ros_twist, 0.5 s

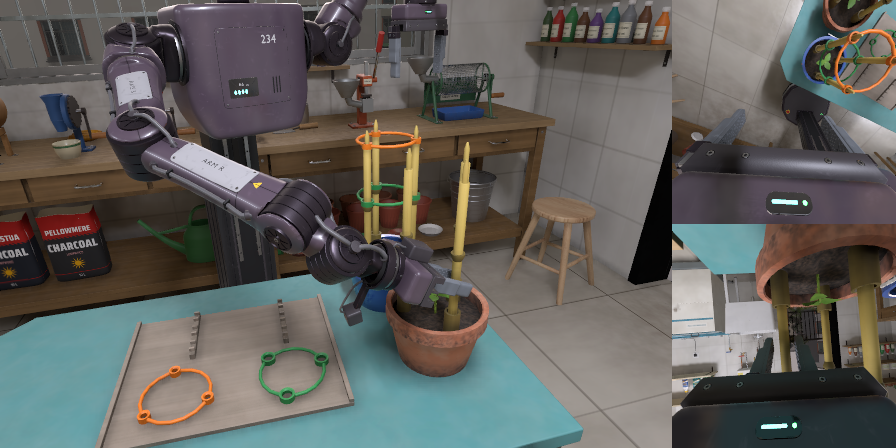R 680 51 965, 21 88 -43, -97 24 0, 29. L 354 268 1239, 0 0 -100, 0 -100 0, 110. Base. Camera 1044 -395 1324, -76 49 -42, 56 83 -4

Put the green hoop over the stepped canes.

right_twist: {linear: {x: -0.016, y: -0.059, z: 0.015}, angular: {x: -0.02, y: -0.05, z: 0.02}}
right_gripper: {position: 0.032}
left_twist: {linear: {x: 0.000, y: 0.001, z: 0.000}, angular: {x: 0.00, y: 0.00, z: 0.00}}
left_gripper: {position: 0.110}
cmd_vel: {linear: {x: 0.000, y: 0.000}, angular: {z: 0.000}}
